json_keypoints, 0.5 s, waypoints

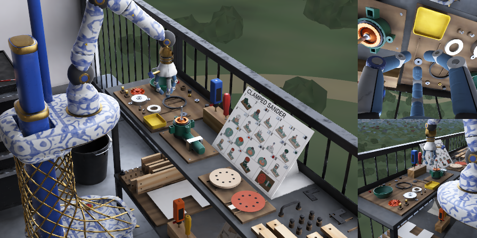R 403 -124 177, 0 1 -100, 27 96 1, 26, tips 0 -21 146, 18 11 147, -18 11 147. Base. Camera -596 -2048 1298, 42 76 -50, 88 -48 0
{"arm": {"points": [404.0, -125.4, 297.1, 397.2, -146.3, 176.9, 409.6, -101.8, 177.4], "thumb": [0.0, -20.8, 146.3], "index": [18.3, 10.7, 146.7], "middle": [-18.4, 10.8, 146.8]}, "base": [0.0, 0.0, 0.000]}

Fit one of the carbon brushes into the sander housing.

{"arm": {"points": [378.6, 60.7, 247.7, 374.6, 39.2, 127.4, 380.4, 85.1, 127.9], "thumb": [0.0, -20.5, 146.4], "index": [17.7, 10.2, 146.9], "middle": [-18.4, 11.0, 146.8]}, "base": [-0.1, 0.2, 0.000]}
